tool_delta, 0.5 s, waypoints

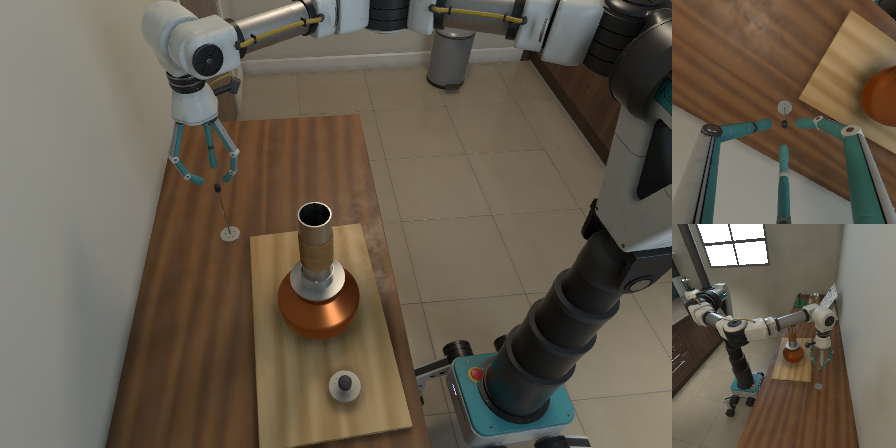R -247 628 668, -1 100 0, 14 0 -99, 42, tips 0 -28 200, 24 13 200, -24 13 200. Base. Camera 822, 0 76 65, 100 0 0

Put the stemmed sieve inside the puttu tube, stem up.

R500500525500501500470t500516500i486493500m514493500 B500500500
